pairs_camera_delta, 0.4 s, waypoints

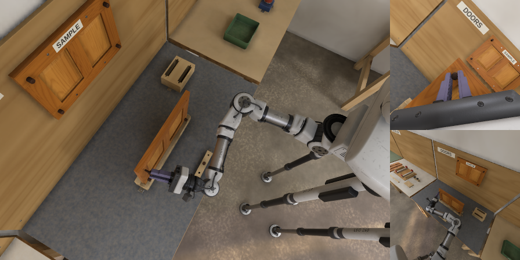R -155 164 881, -95 -27 -17, 31 -72 -61, 14. Base. Camera 1143, 9 -37 -92

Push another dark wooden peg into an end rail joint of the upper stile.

position x=-13 y=-6 z=+1 rotation rx=-0.5 ry=+0.0 rz=-0.1 grip=-13 | base forward=+0 left=+0 turn_left=+0.0
